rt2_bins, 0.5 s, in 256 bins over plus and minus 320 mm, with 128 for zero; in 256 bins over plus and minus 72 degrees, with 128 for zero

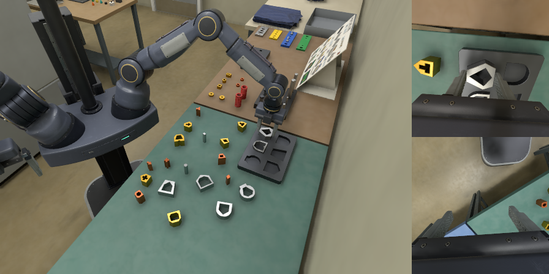R 352 -272 240, 0 0 -100, 0 100 0, 110. L 455 568 47, -1 0 -100, 87 49 -1, 53. Base. Camera 950 -57 807, -58 38 -72, 55 83 -1

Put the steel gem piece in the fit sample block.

0 128 128 128 128 128 128 0 128 128 125 128 128 128 154 128 128 128
